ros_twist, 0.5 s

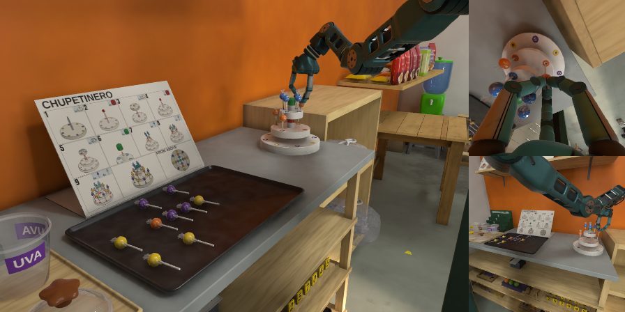R 655 -156 994, 3 5 -100, -72 -69 -6, 5, tips 0 -11 153, 8 5 153, -10 6 154. Base. Camera -341 796 1237, 79 -51 -33, -55 -84 -1

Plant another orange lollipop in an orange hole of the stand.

twist: {linear: {x: -0.003, y: -0.004, z: -0.023}, angular: {x: 0.00, y: 0.00, z: 0.00}}
gripper: {position: 0.000}
thumb: {thumb_x: 0.000, thumb_y: 0.000, thumb_z: 0.000}
index: {index_x: 0.000, index_y: 0.000, index_z: 0.000}
middle: {middle_x: 0.000, middle_y: 0.000, middle_z: 0.000}
cmd_vel: {linear: {x: 0.000, y: 0.000}, angular: {z: 0.000}}
